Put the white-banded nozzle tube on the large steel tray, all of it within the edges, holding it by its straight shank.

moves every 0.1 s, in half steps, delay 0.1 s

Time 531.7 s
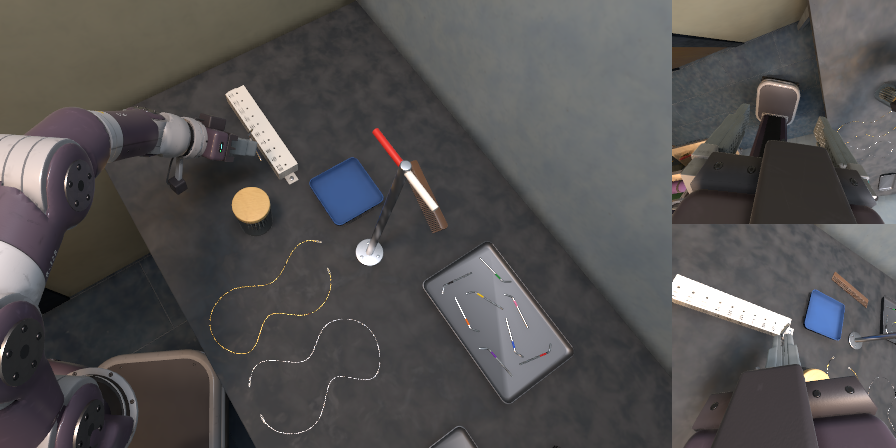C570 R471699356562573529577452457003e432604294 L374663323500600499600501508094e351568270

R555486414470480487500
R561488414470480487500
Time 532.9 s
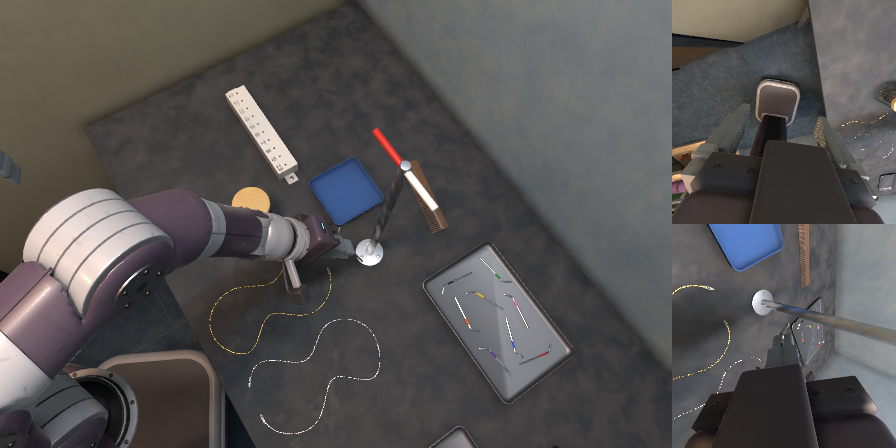C570 R518698306568573512567433532003e456594275 L375663323500600499600500508094e351568270

R586510436467480493500
R588512440469480494500
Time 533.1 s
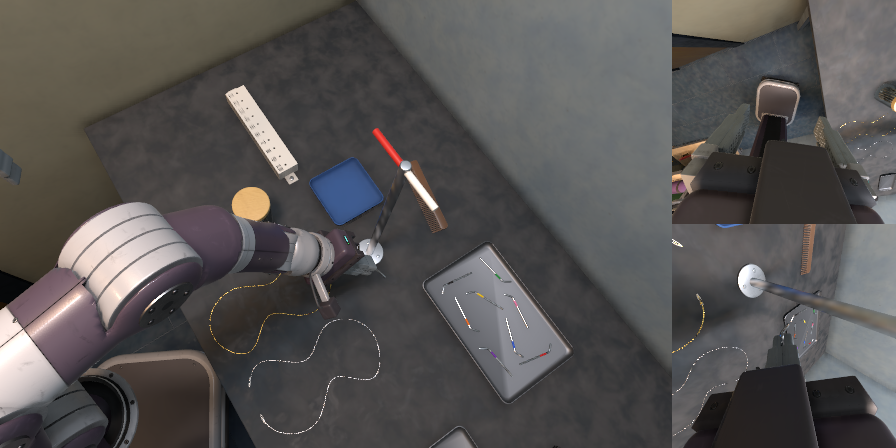C570 R527700300568573508563436545003e462596273 L375663323500600499600500508094e351568270

R588516446469480494500
R586518453467480496500
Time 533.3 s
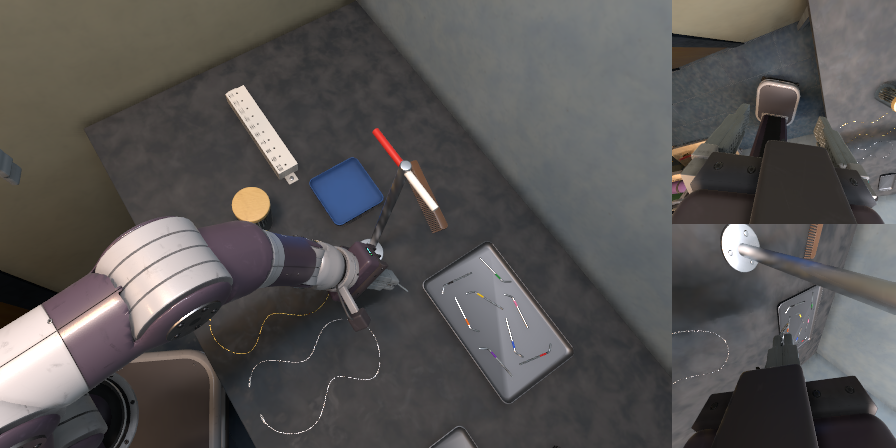C570 R540702292569572504556443560003e471600270 L375663323500600499600500508094e351568270

R585520457469480497500
R583522464469480497500
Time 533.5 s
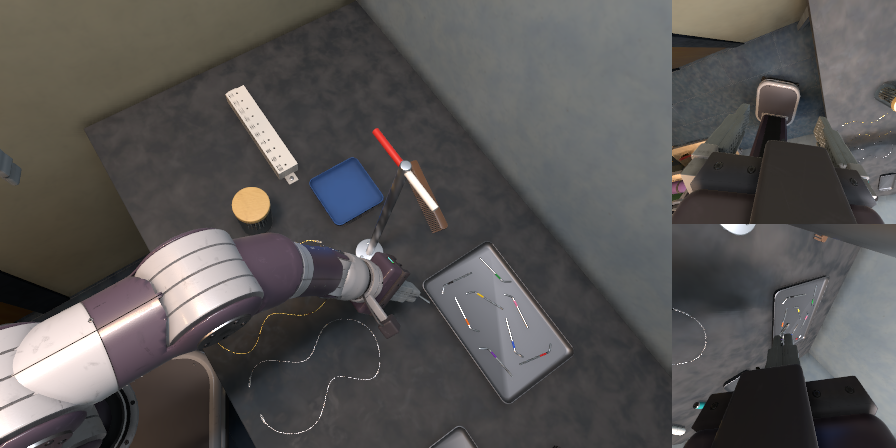C570 R547704289569572501552449568003e475601270 L375663323500600499600500508094e351568270

R581524470467480499500
R578528476469480500500
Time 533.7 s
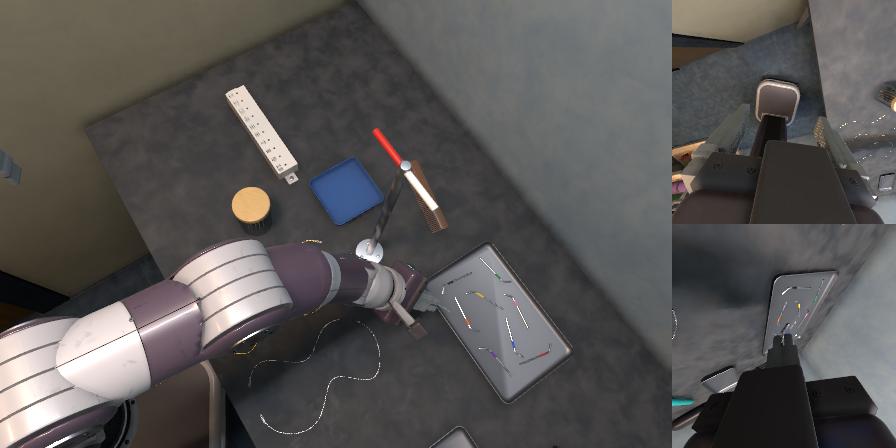C570 R558708285569572497545460580003e484608269 L375663323500600499600500508094e351568270

R576530483469480500500
R574532491469480500500
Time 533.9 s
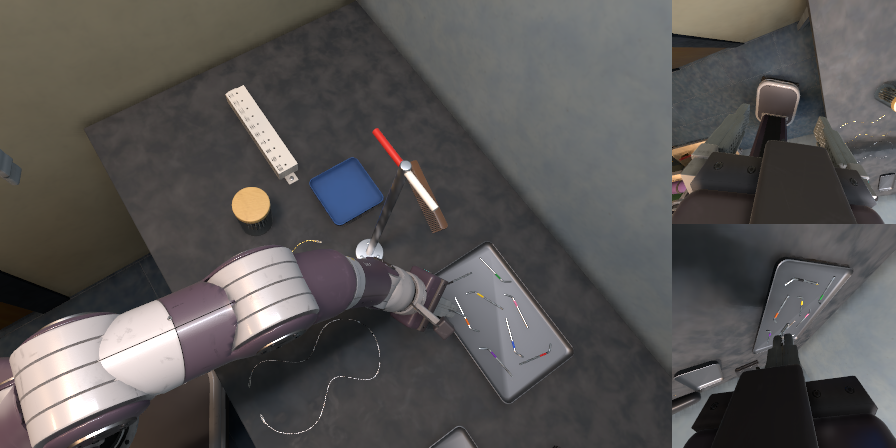C570 R567711283569572494539470587003e490613269 L375663323500600499600500508094e351568270

R569534498469480500500
R565536505469480503500
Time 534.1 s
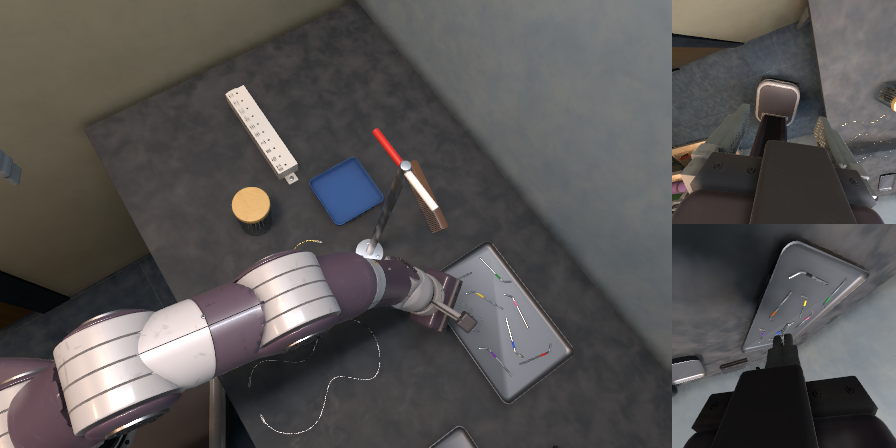C570 R573714283569572491534479591003e493616270 L375663323500600499600500508094e351568270

R561536513470480504500
R544528515476482501500
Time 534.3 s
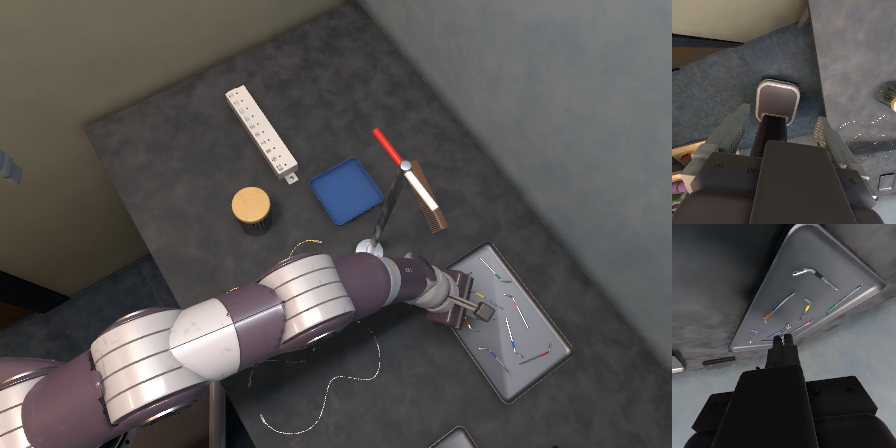C570 R582720285568572487526493596003e499627272 L375663323500600499600500508094e351568270

R528520514484488499500
R513508507493494499500
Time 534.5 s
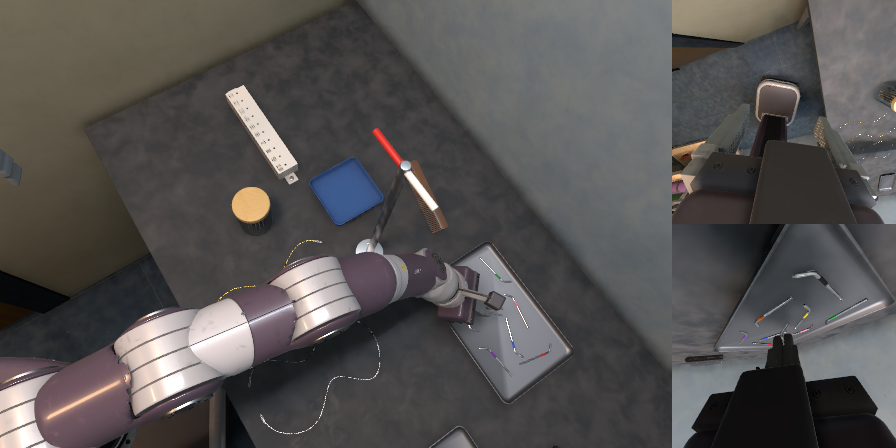C570 R585723286569571485521500598003e500633273 L375663323500600499600501508094e351568270

hold
hold
